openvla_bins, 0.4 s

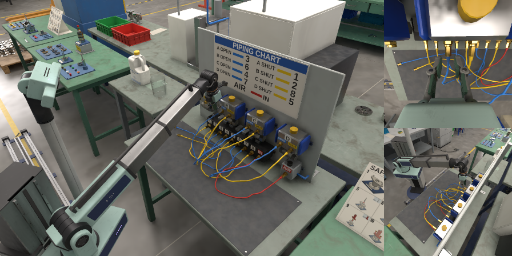R 141 -109 1568, 24 65 72, 67 43 -61, 28. Base. Camera 1125, -4 -79 -61

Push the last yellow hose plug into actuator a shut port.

88 109 122 125 84 94 73 128 128 128
